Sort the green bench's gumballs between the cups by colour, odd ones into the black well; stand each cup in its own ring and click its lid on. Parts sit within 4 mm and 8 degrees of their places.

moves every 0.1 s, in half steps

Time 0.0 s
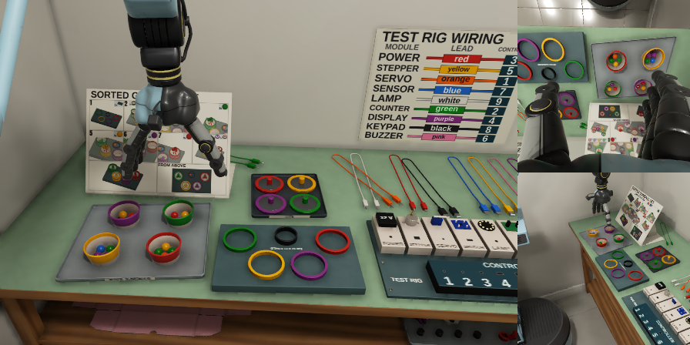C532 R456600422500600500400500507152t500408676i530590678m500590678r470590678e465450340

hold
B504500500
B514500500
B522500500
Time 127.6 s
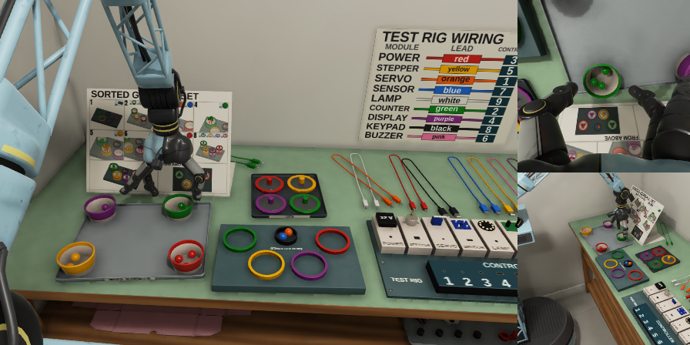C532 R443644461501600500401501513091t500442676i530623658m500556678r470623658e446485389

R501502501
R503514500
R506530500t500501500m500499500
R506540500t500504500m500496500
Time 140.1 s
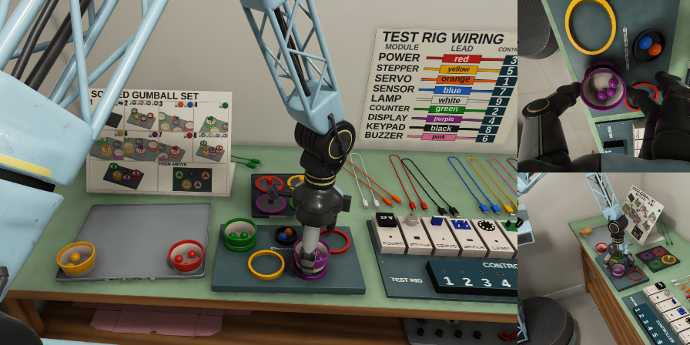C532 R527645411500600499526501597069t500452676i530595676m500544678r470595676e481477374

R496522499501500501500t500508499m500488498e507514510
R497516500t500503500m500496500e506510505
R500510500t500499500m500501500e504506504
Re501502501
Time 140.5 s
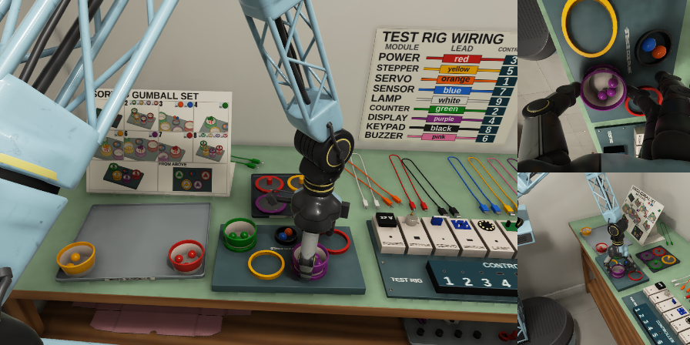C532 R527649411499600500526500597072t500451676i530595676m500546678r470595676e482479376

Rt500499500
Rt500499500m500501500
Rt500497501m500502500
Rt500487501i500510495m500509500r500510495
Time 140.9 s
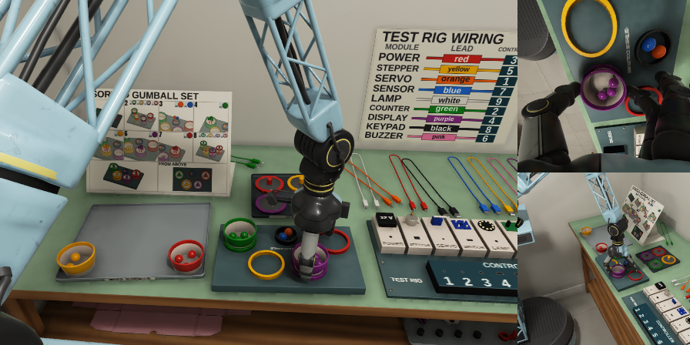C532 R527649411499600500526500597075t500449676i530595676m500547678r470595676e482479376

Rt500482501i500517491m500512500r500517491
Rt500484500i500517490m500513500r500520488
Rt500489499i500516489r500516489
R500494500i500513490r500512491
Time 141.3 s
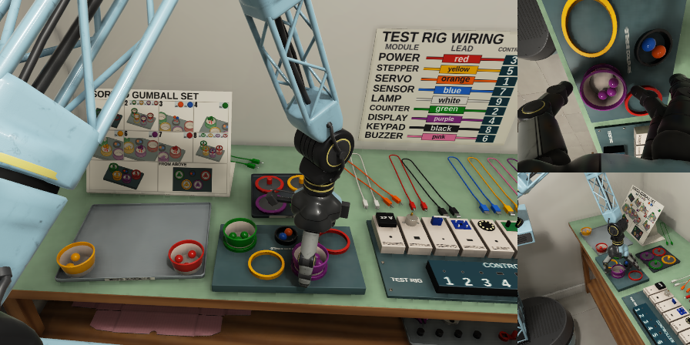C532 R527649411499600500526500597107t500431677i530615664m500561678r470617663e482479376

R499486499t500498499i500510493r500509493
R497470500t500501499i500506495
R483456500t500507500i500503497m500498500r500503497
R450448500t500508500m500496500
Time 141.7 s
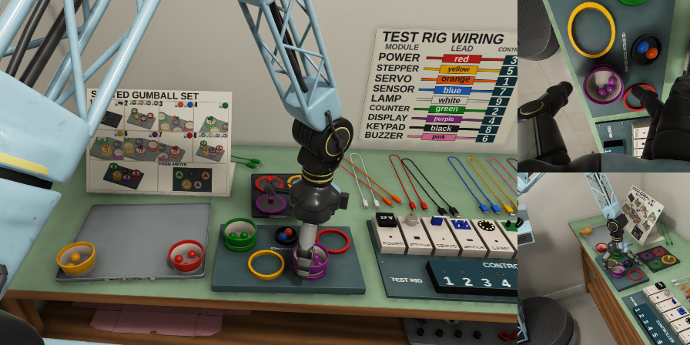C532 R525642411499600500526500597104t500433676i530620661m500561678r470623659e479475373

R417454501m500496500
R394474502m500497500
R384496503t500502500
R381506503t500502500
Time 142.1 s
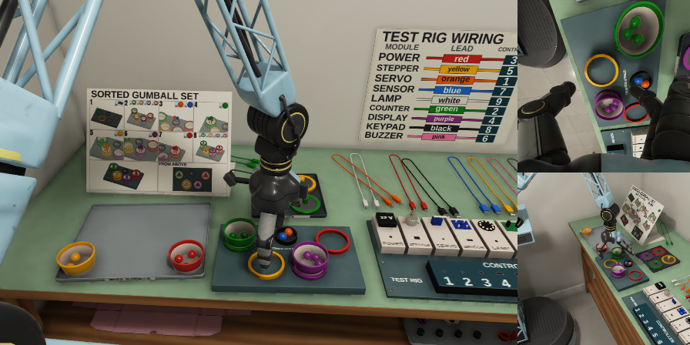C532 R503638411500600500526500597096t500438676i530619662m500557678r470622660e466468371

R381506503t500504500
R380506502t500502500i500505496m500495500r500502498
R381508501t500500499i500506495m500499500r500503497
R380508502m500499500
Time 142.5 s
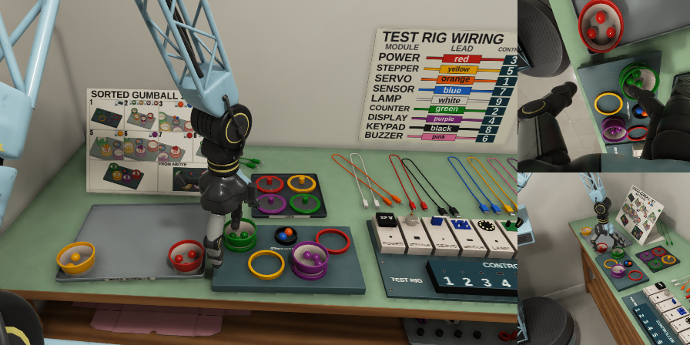C532 R478639411500600500526500597092t500440676i530623659m500555678r470621660e451465371

R381506503500500500500t500501500i500503497m500502500r500505496e418498502
R380506502t500502500
R380506502r500503497
R383506502
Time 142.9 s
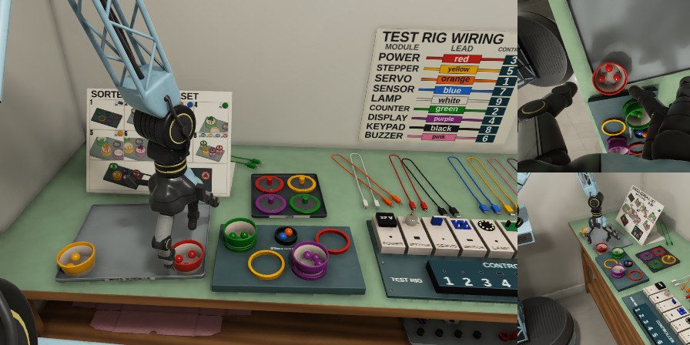C532 R454640412500600500526500596092t500441676i530624657m500556678r470625657e434465371

R383506502
R380506502
R380506502
R381506503
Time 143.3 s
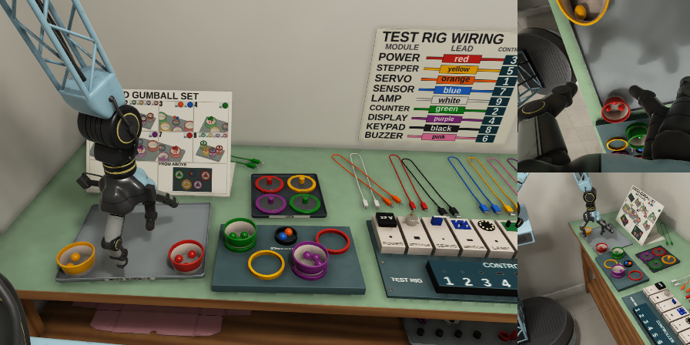C532 R429642412500600500526500597092t500441676i530624657m500556678r470625657e417466369

R383508502
R383508502e413514478
R388506502
R400504501
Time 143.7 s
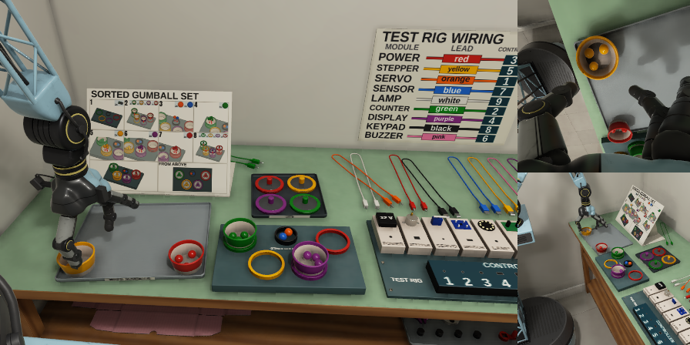C532 R405643413500600500526500597092t500441676i530625657m500556678r470625657e400469365

R422504501
R448502500
R470500499
R489500500
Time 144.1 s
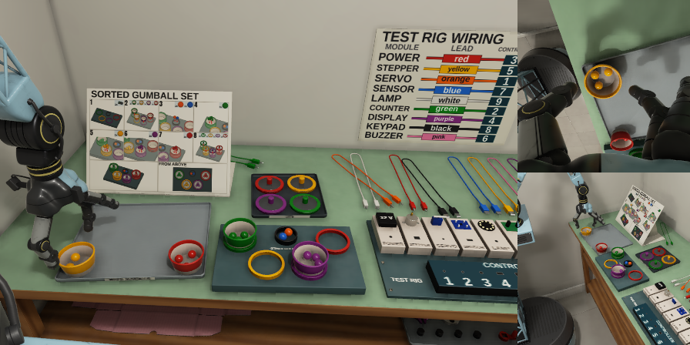C532 R396643413501600500526500597092t500441676i530625657m500556678r470625657e391471362

hold
hold
hold
R504516498
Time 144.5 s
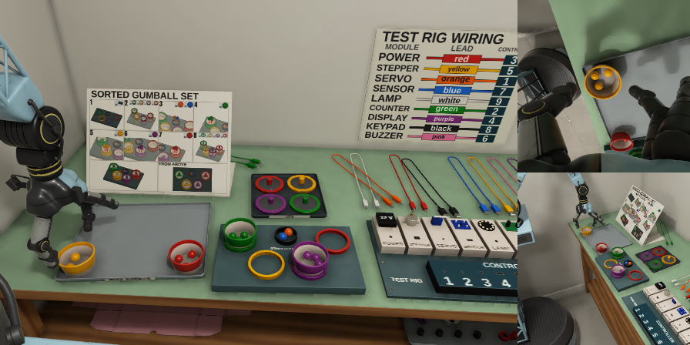C532 R396644413500600500526500597092t500441676i530625657m500556678r470625657e392471362

R507534498t500501500m500499500
R507544498t500505500m500495500
R503540500
R501530499m500495500
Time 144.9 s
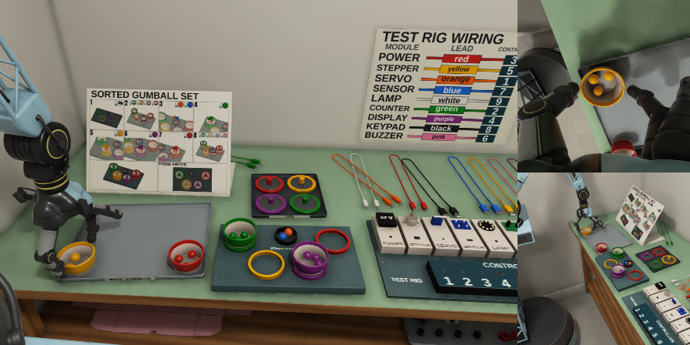C532 R397651413500600500526500597086t500444676i530625657m500553678r470625657e392476368

R501518499t500505500m500495500
R500508500t500505500m500495500
Rt500505500m500495500
Rt500505500m500495500
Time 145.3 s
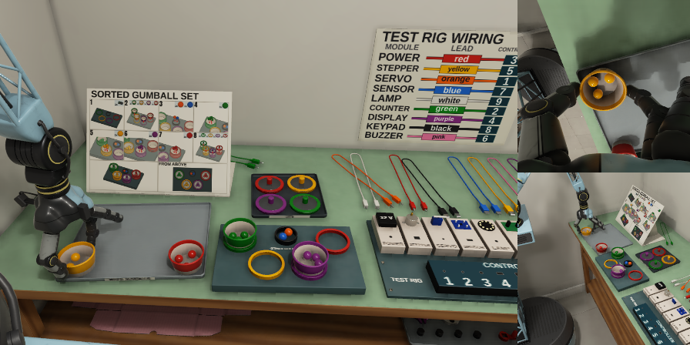C532 R396654413500600500526500597076t500449676i530625657m500548678r470625657e393477370

Rt500505500m500495500
Rt500500501m500499500
Rt500503500i500498501m500494499r500498502
R501496499t500507499i500493506m500488498r500493506
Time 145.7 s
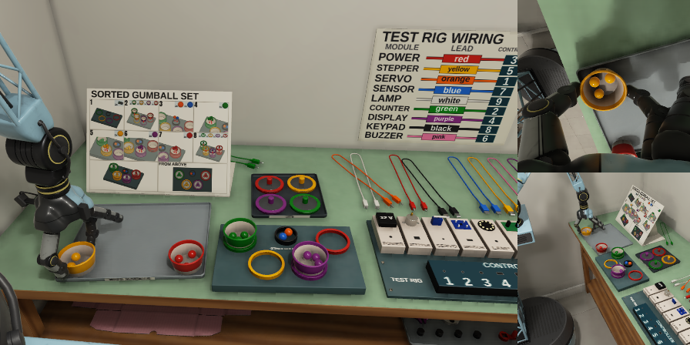C532 R397654413500600500526500597072t500450676i530623658m500545678r470624658e393477370

R503480500t500511498i500493506m500484497r500493506
R508460500t500510499i500492506r500492506
R537444499500502500500t500511499i500492506m500484498r500492506
R569440499500504500500i500492506r500492506
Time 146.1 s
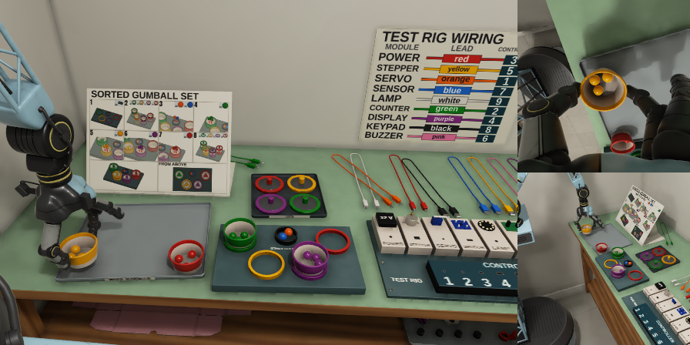C532 R399647412500600500526500596069t500452676i530614665m500545678r470615665e395472366

R600456499i500492505r500492505
R613478497499504501500i500492505r500492505
R619492497i500492505r500492505e574488518
R619492499500504500500i500492505r500492505e571490518
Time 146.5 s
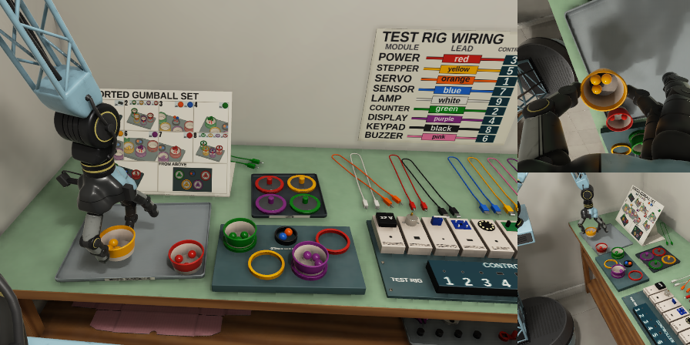C532 R424641412499600500529500596069t500452676i530604672m500545678r470604672e410466366

R619492497499506499500i500492504r500492504e574490515
R619492497499506499500e578492513
R620492498e575496511
R619492497501504499500i500497501r500496501e574496509
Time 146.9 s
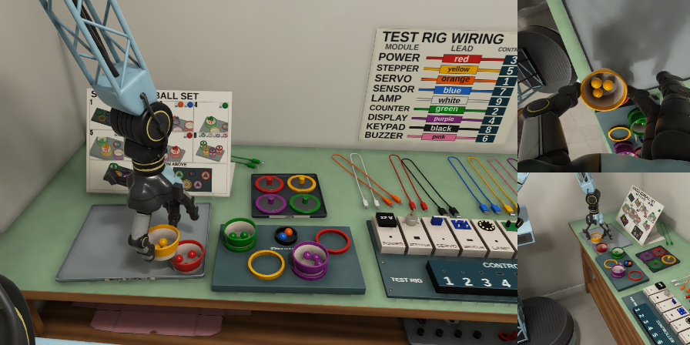C532 R449639411499600500532501595069t500452676i530597675m500545678r470597675e427464369

R619492497501504499500e574498506
R619492497500504500500e572500505
R620492498499504499500
R619492497499506499500
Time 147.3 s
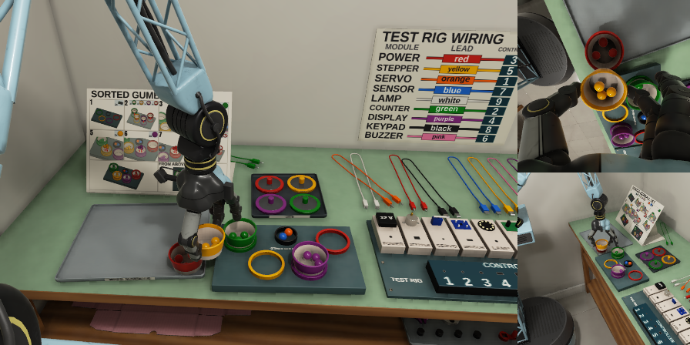C532 R473637411500600500535501594069t500452676i530595676m500545678r470594676e442464370

R619494497
R616494497501504499500
R606498496501504499500
R590506497500504500500
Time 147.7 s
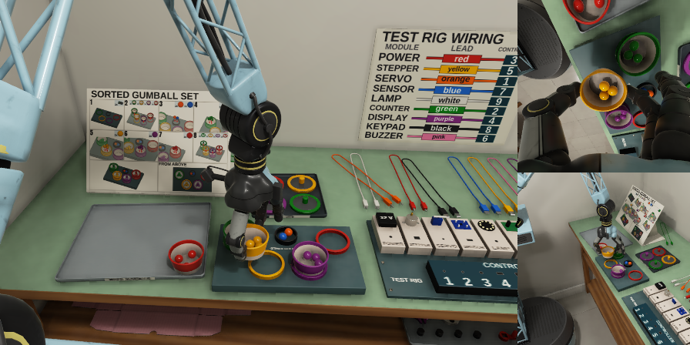C532 R496637410500600500538500593069t500452676i530595676m500545678r470594676e456466371

R565520498
R542532499501502499500
R518528501
R506520500
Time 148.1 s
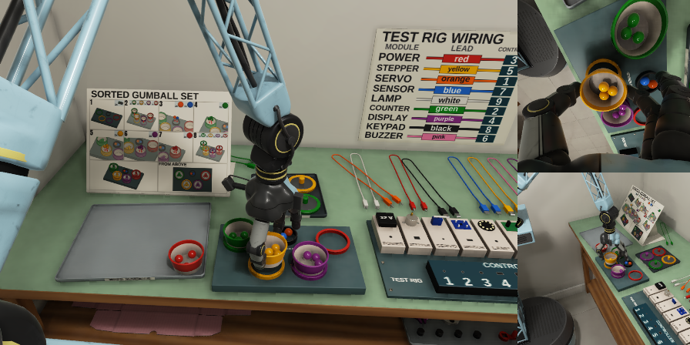C532 R504642410500600500539500592069t500452676i530595676m500544678r470594676e465470374

R500510500
hold
hold
hold
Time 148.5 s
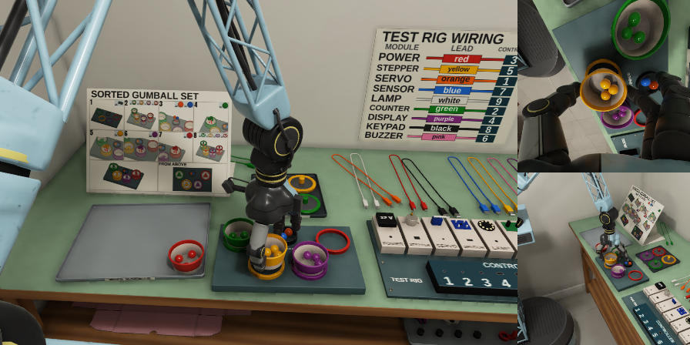C532 R504643410500600500539500592069t500452676i530595676m500544678r470594676e465471374

R497512500
R493524502
R493528502
R496522502499500501500t500508499m500488498
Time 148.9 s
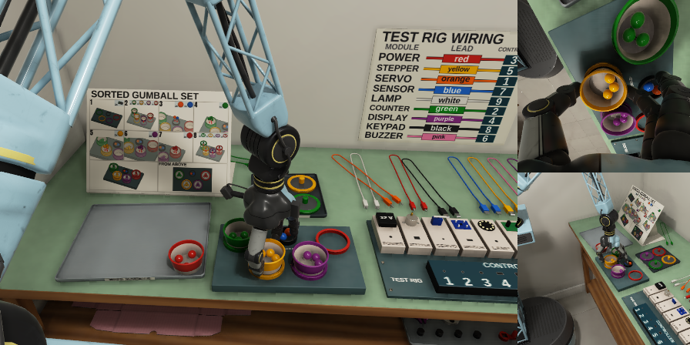C532 R503648410500600500539500592069t500452676i530595676m500545678r470594676e467474376

R499514499t500503500m500496500
R500510500t500499500m500501500
hold
R500502500t500499500
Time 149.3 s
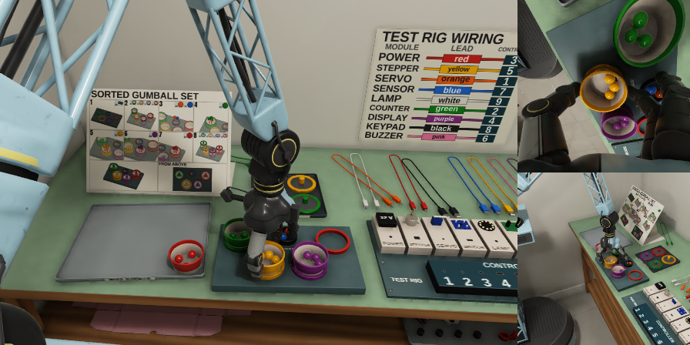C532 R503649410499600500539501592072t500451676i530595676m500546678r470594676e468475378

Rt500499500m500501500
Rt500494501i500504498m500504500r500504498
Rt500486501i500512494m500510500r500512494
Rt500483501i500520489m500512500r500516491
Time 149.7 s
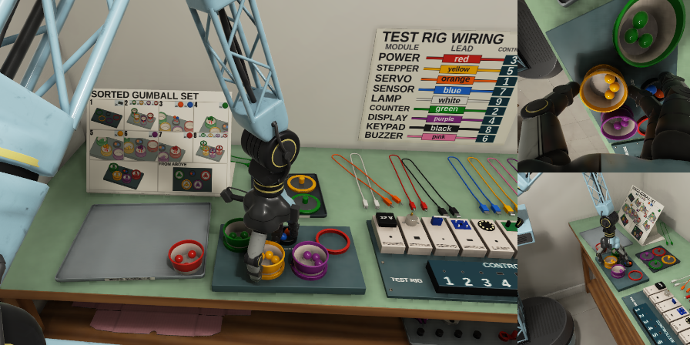C532 R503650410499600500539501592087t500443677i530602672m500553678r470601672e468475378

R500498500t500485500i500520488m500512500r500520488
R500494500t500490499i500515489
R500484500i500510492r500510493
R499468499t500499499r500508494e478480488
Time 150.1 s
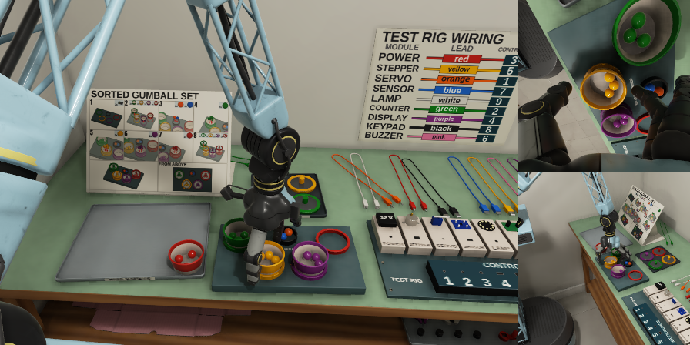C532 R503648410500600500539500592108t500430677i530620661m500562678r470618662e467474377

R480454501500496500500t500506500i500504496m500497500r500507494
R445448506500486500500t500509500i500502498m500496500
R414456510500478500500t500507500m500496500r500502498
R394480513500474500500m500497500
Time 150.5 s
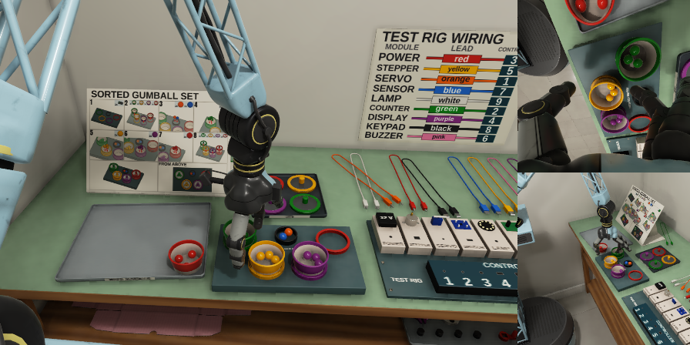C532 R490638412499600500529500596097t500438676i530625657m500558678r470624657e458467372

R386500513499472499500
R389508513499472499500t500502500
R396508511500474500500t500503500
R410508511501478501500t500500499i500499501m500497500r500500501
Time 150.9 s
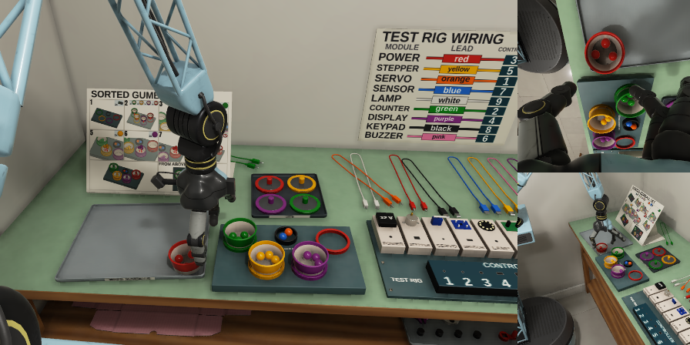C532 R470639414500600500512500599095t500439676i530625657m500557678r470625657e445465372

R428512509500482500500t500503500i500496503m500491500r500497503
R442516506500486500500t500501500i500500501m500500499r500500501
R460518504500490500500i500501499m500502500
R482516502t500501500
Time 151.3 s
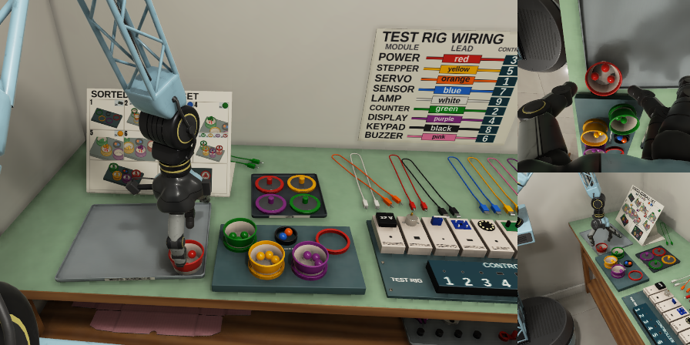C532 R458643415501600500500500600092t500440676i530624658m500555678r470624657e439467373

R496512502m500502500
Rr500501499
hold
hold
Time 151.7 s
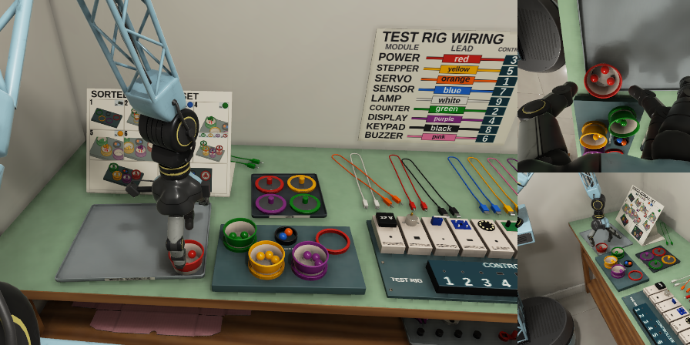C532 R457644416501600500501500600092t500441676i530624657m500556678r470623658e439468375

R500518500r500502498
R501534499500500503500t500501500m500498500e513524524
R501544499t500505500m500495500e516532529
R501540501m500495500r500502498e519530526
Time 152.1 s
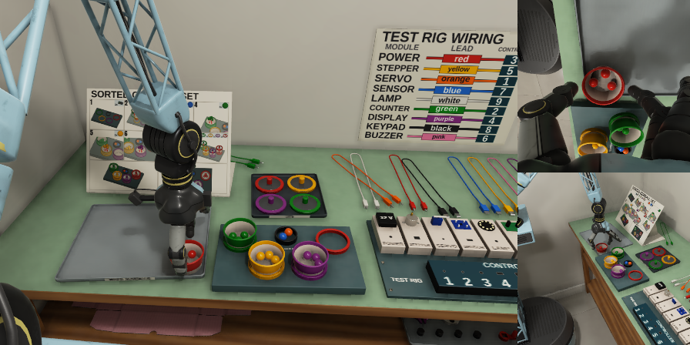C532 R458649415499600500501500600089t500442676i530624657m500555678r470623659e441472378

R500530500m500495500
R500518500t500504500m500495500
Rt500504500m500495500
Rt500504500m500495500
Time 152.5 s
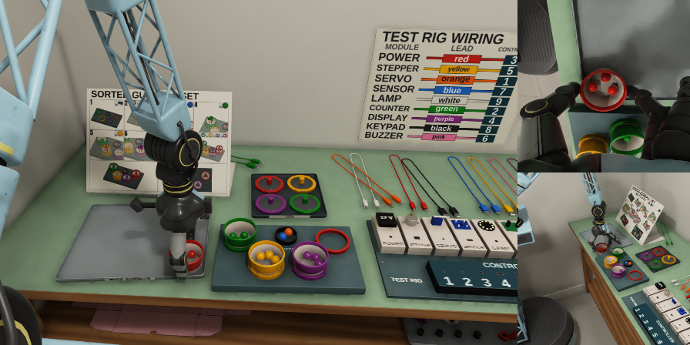C532 R457654415499600500501500600078t500447676i530624657m500549678r470622659e443475381

R500500500t500505500m500495500
Rt500505500m500495500
Rt500505500m500495500
Rt500502500m500496500r500502498
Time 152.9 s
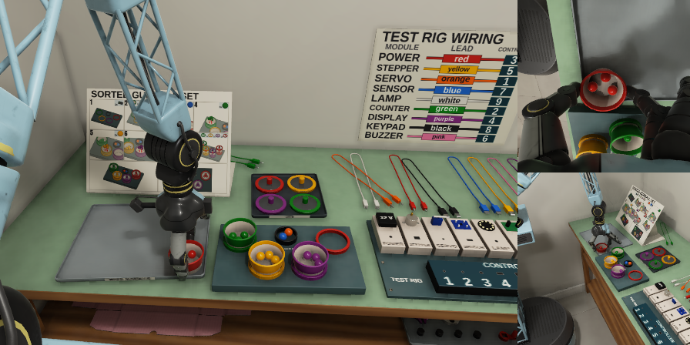C532 R457654415499600500501500600071t500451676i530624657m500545678r470622659e443475381

R500496500t500505499i500495504m500491499r500499500
R500480500t500509499i500493506m500485498r500495504
R503458500t500510499i500492506m500485498r500493506
R511428503t500511499i500492506m500483497r500494505
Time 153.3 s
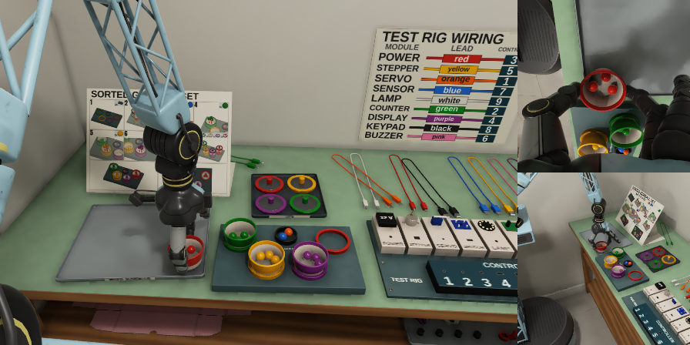C532 R458648415499600500501500600069t500451676i530617663m500543678r470614666e442472379

R526408505i500492506r500495503
R558420511i500492505r500496503
R590450516i500492505r500498501
R612482521i500492505
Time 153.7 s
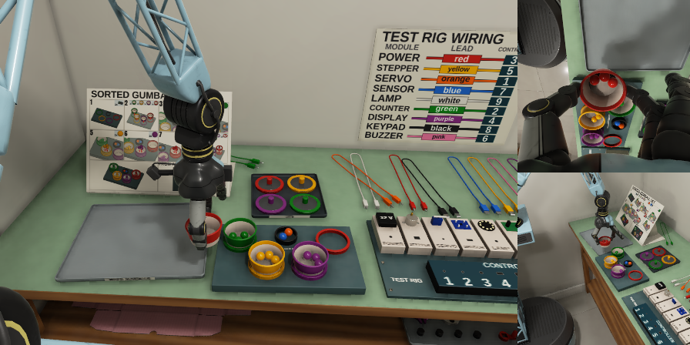C532 R471634418499600501500499600069t500452676i530607669m500543678r470608671e444463369

R618496521i500492505
R619502519499500499500i500492504r500497502e557522518
R618502521i500491504r500495503e554524518
R617502522e558526517
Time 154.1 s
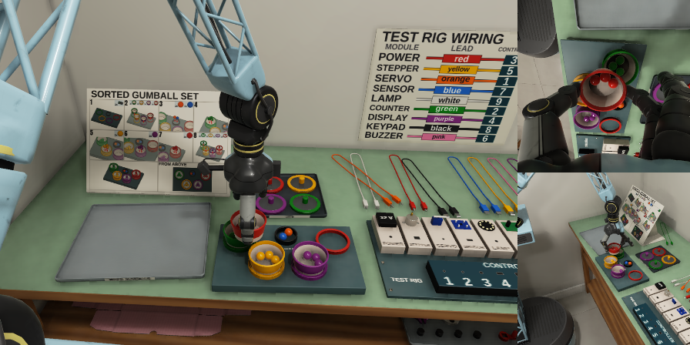C532 R496635422499600499500501600069t500452676i530597675m500543678r470605672e457467372

R618500521
R618500518r500498501
R617502519
R615502521r500498501
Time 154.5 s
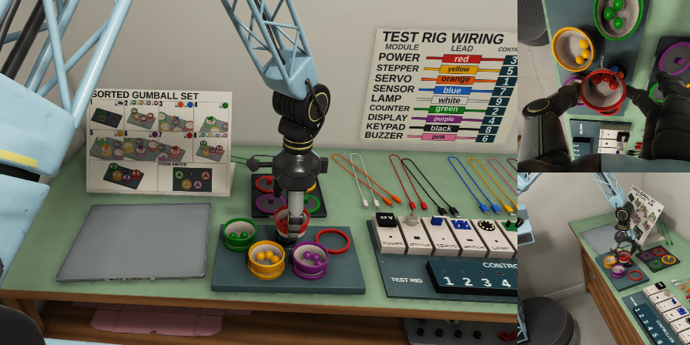C532 R520635426499600499500501600069t500452676i530595676m500543678r470602673e471473375

R612504521
R602508517r500498501
R585514515
R561524511e532536516
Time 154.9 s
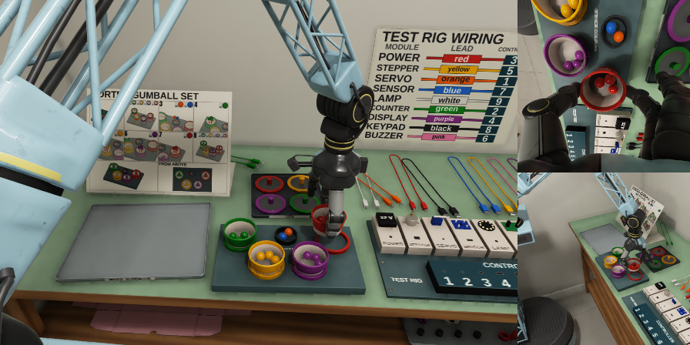C532 R540637430499600499500501600069t500452676i530595676m500543678r470601674e483481377

R537532507r500498501e519534518
R517530502e513524512
R506522500500500497500e507514507
Re503504503
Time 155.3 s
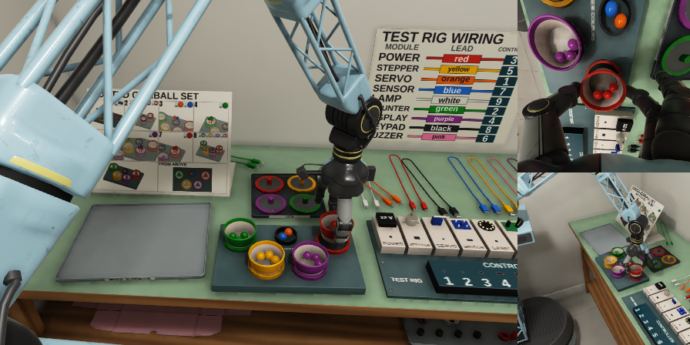C532 R543643431500600499500501600069t500452676i530595676m500543678r470599675e487487380

hold
R500500500
hold
R500502500
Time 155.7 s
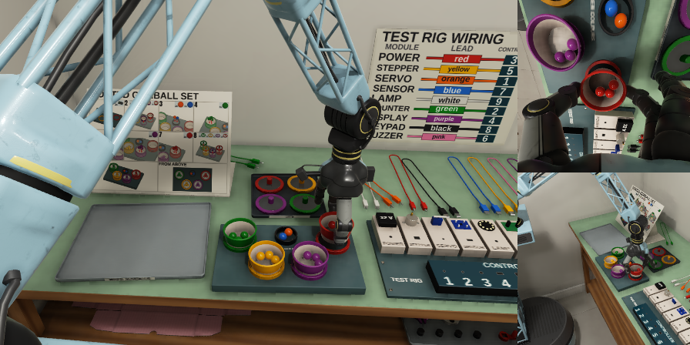C532 R543643431500600499500501600069t500452676i530595676m500543678r470599675e487487380

R497512500
R497524500
R497528500
R499522501t500508499m500488498r500499500
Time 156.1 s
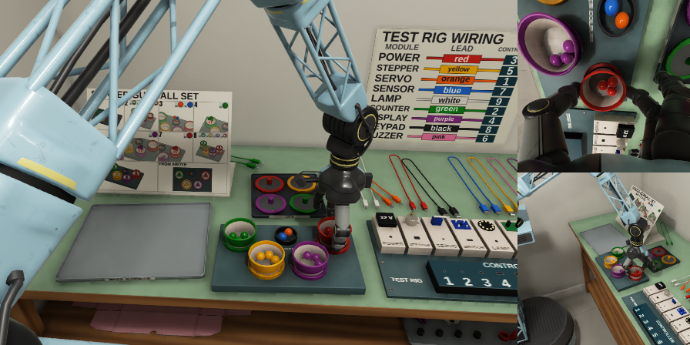C532 R543648431500600499500501600069t500452676i530595676m500543678r470599675e488489381

R499514499t500503500m500496500
R500508500t500499500m500501500r500501500
R500504500r500501500
Rt500499500
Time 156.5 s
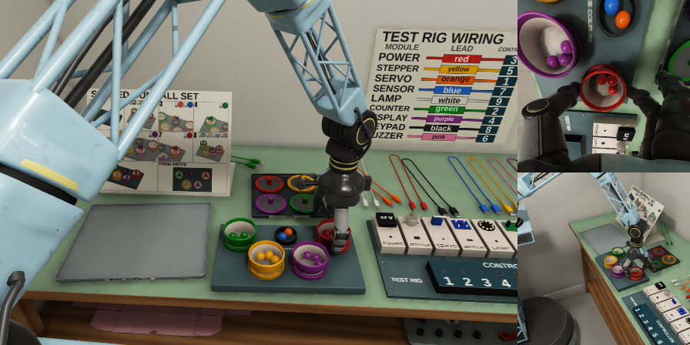C532 R543649431500600499500501600072t500450676i530595676m500545678r470599675e489491382

Rt500499500m500501500
Rt500497500i500502499m500503500r500501499
Rt500493500i500511495m500508500r500509494
Rt500490500i500516491m500510500r500515491
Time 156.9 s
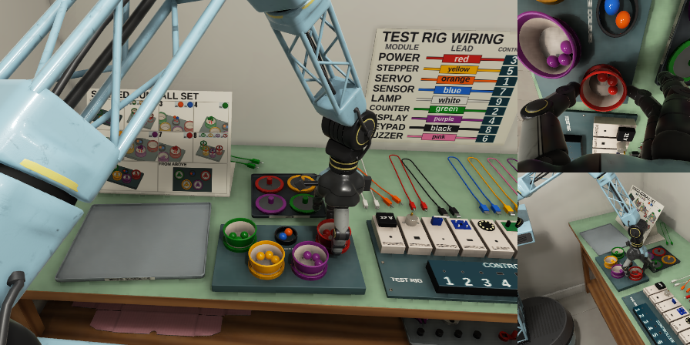C532 R543649431500600499500501600078t500447676i530598674m500549678r470601674e489491382

Rt500489500i500516490m500511500r500516490
Rt500490500i500515490m500510500r500515489
R501498499t500494500i500511493
R500494500t500498500i500508494r500507494
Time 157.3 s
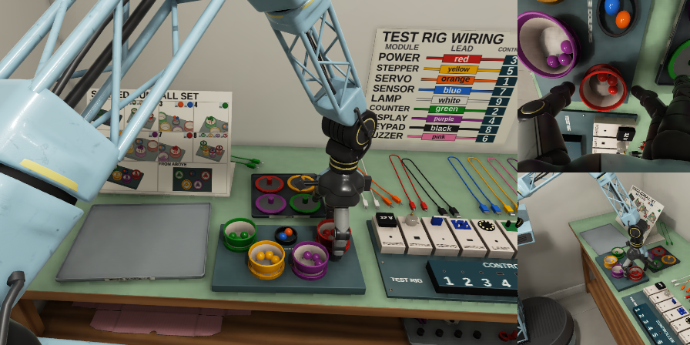C532 R543649431500600499500501600101t500436676i530618662m500561678r470620661e489491382

R500488500i500506495r500504496
R500482500t500503500r500503497
R499474501t500506500m500497500
R497462506t500509500m500493500
